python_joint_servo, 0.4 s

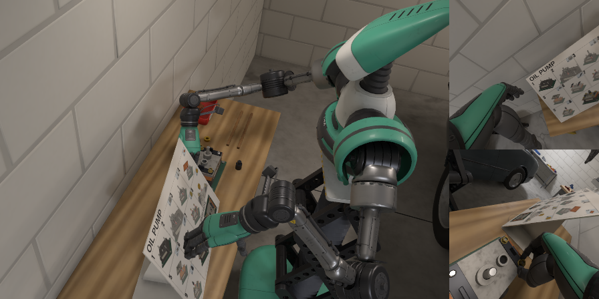R joints 51 24 -53 72 84 -79 -69, 487 -49 84, -1 -1 -100, -19 98 -1, 5, tips 13 33 123, 16 62 125, 7 45 64, -10 43 56, -22 41 52. L joints 2 57 41 118 66 -101 4, 373 465 342, 0 0 -100, -100 0 0, 96, tips 15 12 123, 21 -106 124, 4 -106 125, -13 -107 122, -28 -104 102. Torso joints 370. Base. Camera 390 1023 1132, 0 -74 -67, -99 -9 11
right.servo_j([0.896, 0.413, -0.926, 1.254, 1.469, -1.381, -1.196])
right.gripper.move(0.005)
right.move_thumb(0.013, 0.033, 0.123)
right.move_index(0.016, 0.062, 0.125)
right.move_middle(0.007, 0.045, 0.064)
right.move_ring(-0.010, 0.043, 0.056)
right.move_little(-0.022, 0.041, 0.052)
left.servo_j([0.029, 0.986, 0.716, 2.055, 1.153, -1.766, 0.067])
left.gripper.move(0.096)
left.move_thumb(0.015, 0.012, 0.123)
left.move_index(0.021, -0.106, 0.124)
left.move_middle(0.004, -0.106, 0.125)
left.move_ring(-0.013, -0.107, 0.122)
left.move_little(-0.028, -0.104, 0.102)
torso.move(0.370)
base.move(0.000, 0.000, 0.000)

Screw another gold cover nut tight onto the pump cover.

right.servo_j([1.054, 0.221, -1.001, 0.889, 1.536, -1.680, -1.773])
right.gripper.move(0.002)
right.move_thumb(0.015, 0.035, 0.124)
right.move_index(0.015, 0.058, 0.124)
right.move_middle(0.006, 0.043, 0.074)
right.move_ring(-0.010, 0.041, 0.066)
right.move_little(-0.021, 0.039, 0.060)
left.servo_j([0.029, 0.986, 0.718, 2.060, 1.154, -1.769, 0.071])
